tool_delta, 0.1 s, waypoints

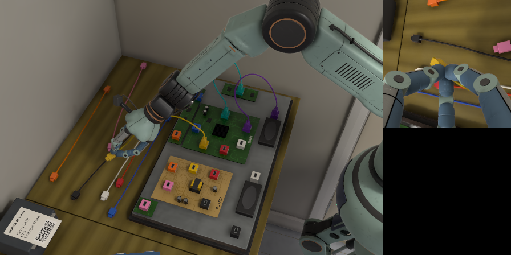R -194 996 767, -66 73 -17, 53 61 58, 0, tips 0 -10 146, 5 1 147, -8 3 147. Base. Camera 1907, 0 76 65, 100 0 0

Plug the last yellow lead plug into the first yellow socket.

R481509462480499448501t500504498i491496495m509496495 B500500500
